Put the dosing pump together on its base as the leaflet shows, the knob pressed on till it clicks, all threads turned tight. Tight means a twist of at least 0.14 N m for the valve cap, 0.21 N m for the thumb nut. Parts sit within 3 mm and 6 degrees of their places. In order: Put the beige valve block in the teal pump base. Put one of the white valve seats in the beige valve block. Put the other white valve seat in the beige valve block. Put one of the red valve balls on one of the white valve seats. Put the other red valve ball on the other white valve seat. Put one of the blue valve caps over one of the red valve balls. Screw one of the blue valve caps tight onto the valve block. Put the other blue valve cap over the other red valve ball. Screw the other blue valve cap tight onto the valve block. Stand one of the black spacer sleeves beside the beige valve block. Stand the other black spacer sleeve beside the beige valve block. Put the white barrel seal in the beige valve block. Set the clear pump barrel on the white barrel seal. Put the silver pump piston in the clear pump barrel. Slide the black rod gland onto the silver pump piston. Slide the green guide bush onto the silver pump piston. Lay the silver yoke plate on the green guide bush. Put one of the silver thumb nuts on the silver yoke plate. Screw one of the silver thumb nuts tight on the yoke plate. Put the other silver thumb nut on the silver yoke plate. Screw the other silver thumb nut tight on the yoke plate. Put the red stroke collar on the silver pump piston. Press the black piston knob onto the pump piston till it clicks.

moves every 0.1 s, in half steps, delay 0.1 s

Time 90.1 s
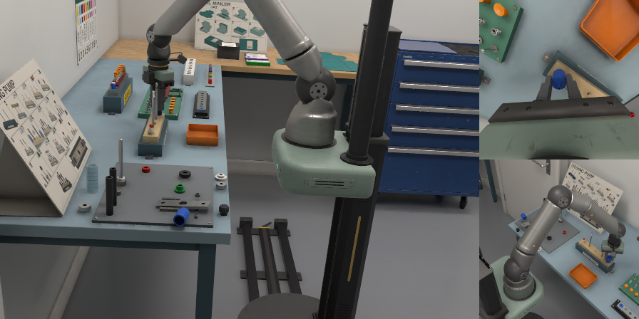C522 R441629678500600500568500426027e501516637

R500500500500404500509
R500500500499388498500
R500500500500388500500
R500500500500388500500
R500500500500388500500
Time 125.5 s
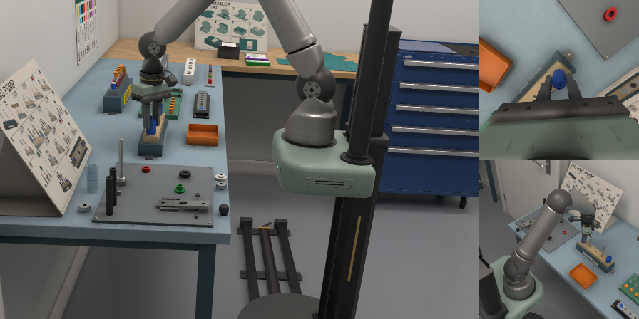C522 R443629631500600500433500426028e510511647

R500500500500610500500
R500500500500612500500
R500500500500612500500
R500500500500612500500
R500500500500612500500
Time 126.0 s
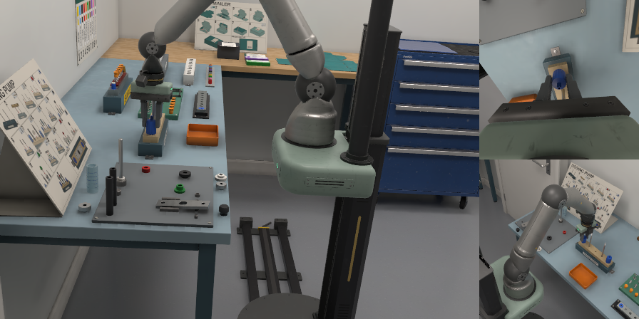C522 R443629631500600500402500521028e510510639

R500500500500604500500
R500500500500564500500
R500500500500514500510
R500500500500456500508
R500500500500410500500
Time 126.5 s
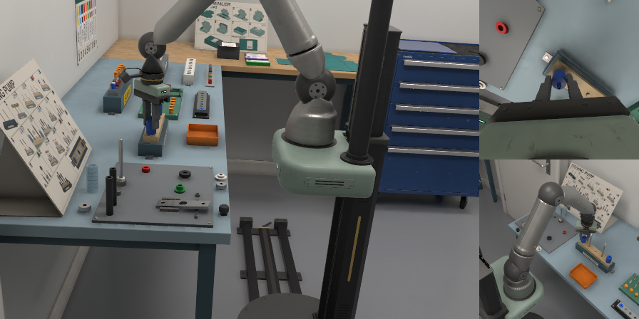C522 R443629631500600500427500568038e510509634

R500500500500390500500
R500500500500386500500
R500500500500388500500e499502523
R500502500500388500500
R500502500500388500500
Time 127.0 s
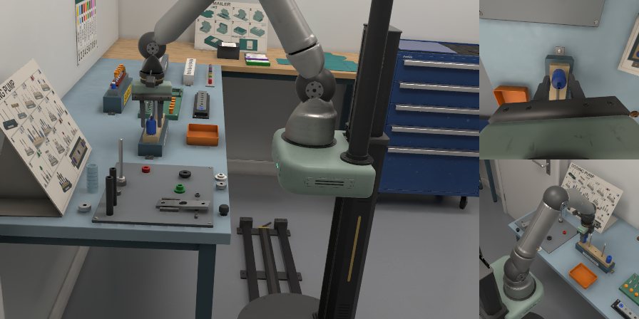C522 R443629631500600500402500481036e510510641

R501500502498396501500
R500498500498436501500
R500500500500486500484
R500500500500546500500
R500500500500592500500
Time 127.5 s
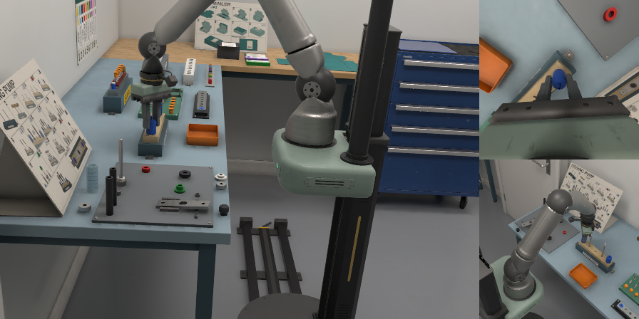C522 R443629631500600500433500426028e509511647

R500500500500610500500
R500500500500612500500
R500500500500612500500
R500500500500612500500
R500500500500612500500
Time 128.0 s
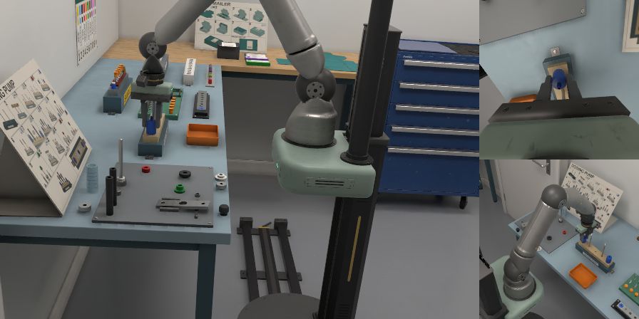C522 R443629631500600500402500520028e510509639

R500500500500604500500
R500500500500564500500
R500500500500522500500
hold
hold
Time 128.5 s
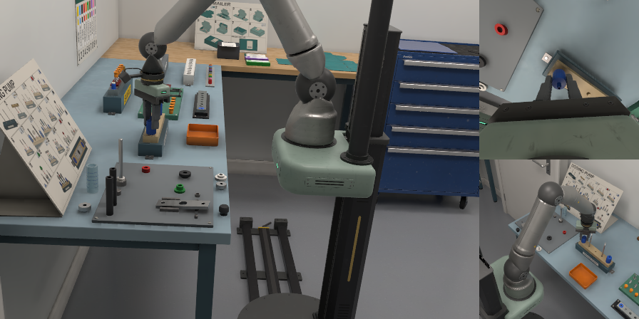C522 R443629631500600500432500573028e510509634

R500500500500452500510
R500500500500404500508
R500500500500388500500
R500500500500388500500
R500500500500388500500
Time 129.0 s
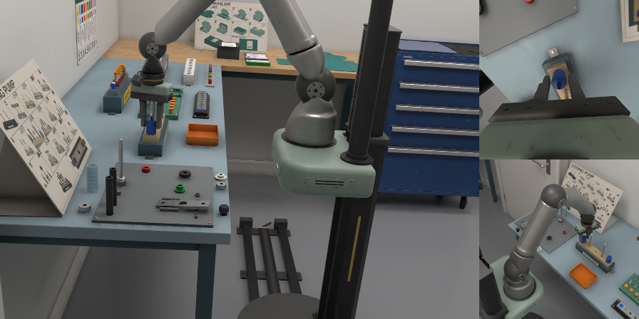C522 R443629631500600500403500524036e510509638

R500500500500388500500
R500500500500388500500e499504523
R500500500500396500500
R500500500500436500500
R500500500500486500484
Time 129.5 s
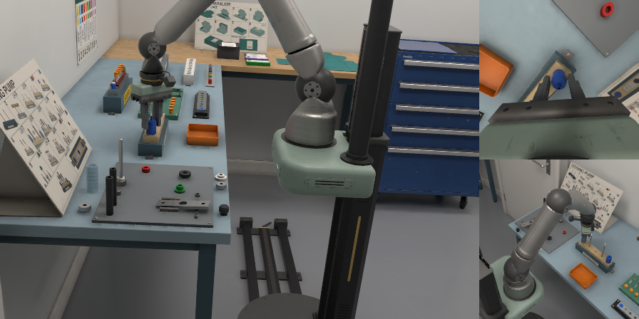C522 R443629631500600500436500424036e510511646

R499500498500544500500
R500500500500592500500
R500500500500610500500
R500500500500612500500
R500500500500612500500
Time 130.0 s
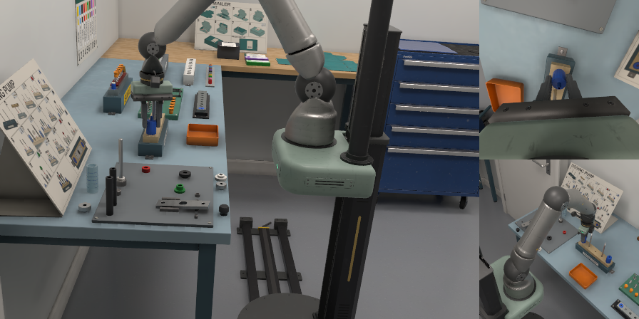C522 R443629631500600500403500477028e510510642

R500500500500614500490
R500500500500614500500
R500500500500604500500
R498500501500564500500
R498500501500514500510
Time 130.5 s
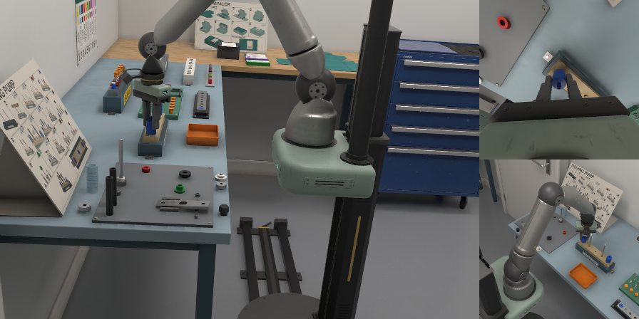C522 R443629631500600500429500570028e510509635

R500500500500456500508
R500500500500410500500
R501500502500390500500
R500500500500386500500
R502500499500388500500
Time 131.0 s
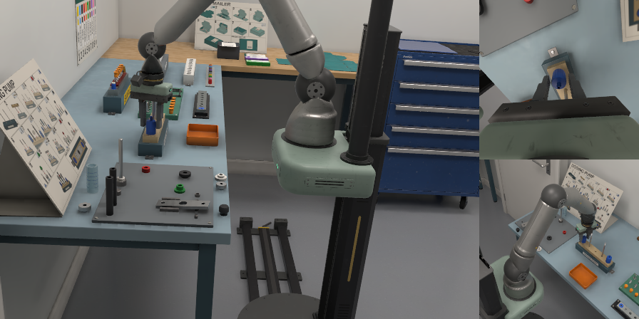C522 R443629631500600500401500513036e510510638

R500500500500388500500
R500500500500388500500
R500500500500396500500
R500500500498436501500
R500500500498486501484
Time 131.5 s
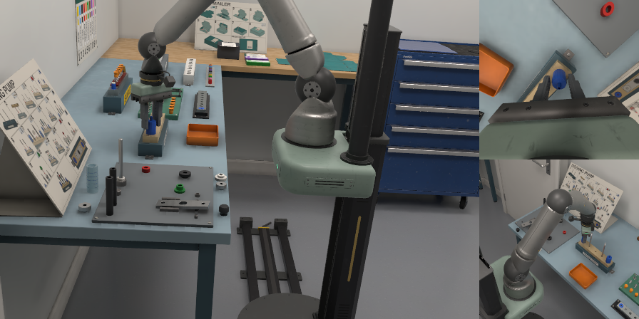C522 R443629631500600500436500423036e509511646

R500502500500546500500
R500500500500592500500
R500500500500610500500
R500500500500612500500
R500500500500612500490
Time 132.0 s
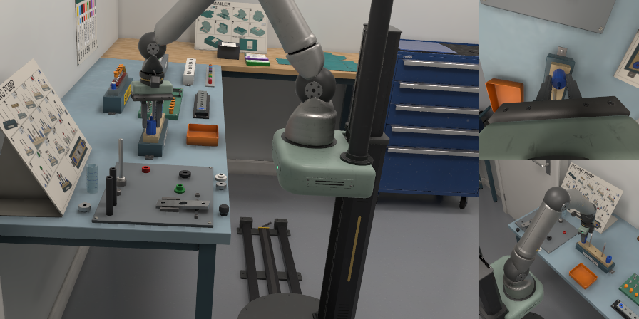C522 R443629631500600500402500478027e510510643

R500500500500612500500
R500500500500612500500
R500500500500604500500e500500465
R500500500500564500500
R500500500500514500510
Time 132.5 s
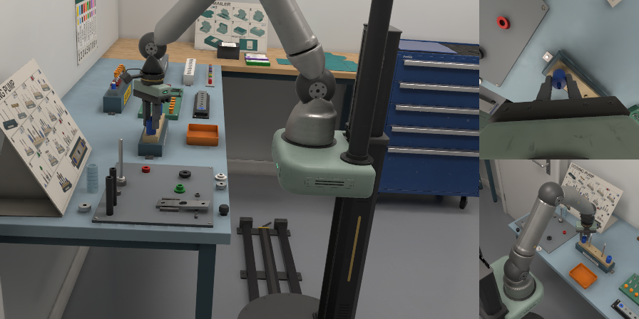C522 R443629631500600500429500570027e510509634

R500500500500456500509
R500500500500410500500
R500500500500390500500
R500500500500388500500
R500500500500388500500
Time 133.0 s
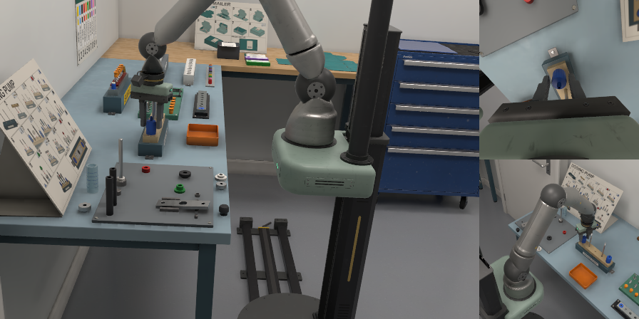C522 R443629631500600500403500524037e510509638

R500502500500388500500
R500502500500388500500
R500500500500394500500
R500498500500434500500
R500500500500486500483
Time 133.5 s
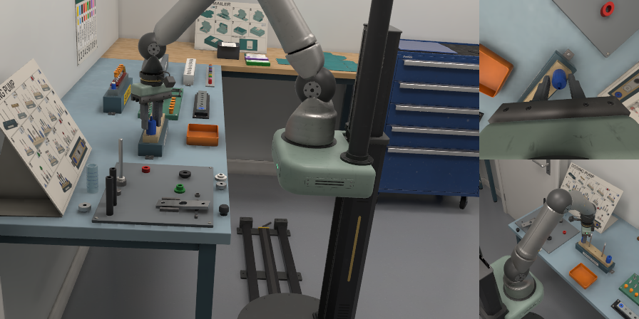C522 R443629631500600500436500423036e509511646

R499500498500546500500
R500502500500592500500
R500502500500610500500
R500502500500612500500
R500502500500614500490
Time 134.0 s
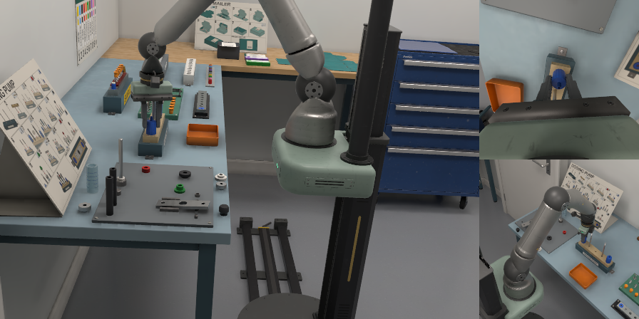C522 R443629631500600500403500477027e509510642

R500502500500612500500
R500502500500612500500
R500500500500604500500
R500500500500564500500
R500500500500522500500
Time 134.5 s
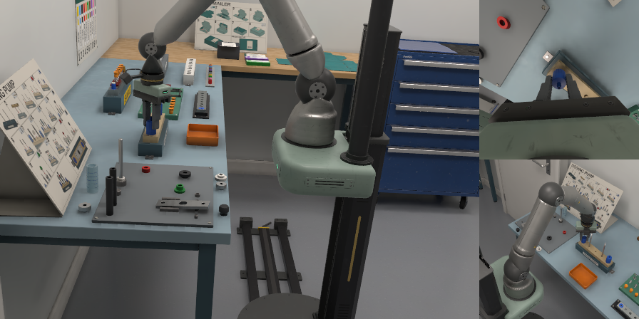C522 R443629631500600500429500570027e510509635

hold
hold
R500500500500452500510
R500500500500404500509
R500500500500388500500
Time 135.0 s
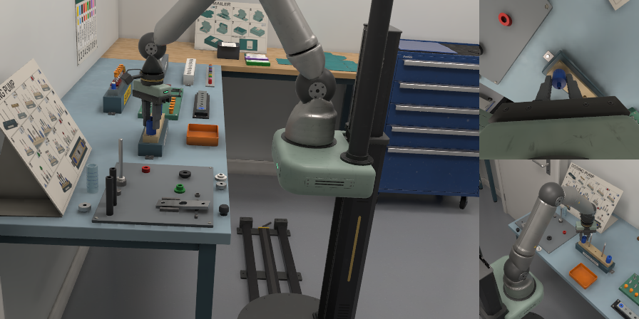C522 R443629631500600500416500554037e510509635

R500500500500388500500
R500500500500388500500
R500502500500388500500
R500500500500388500500
R500500500498396501500
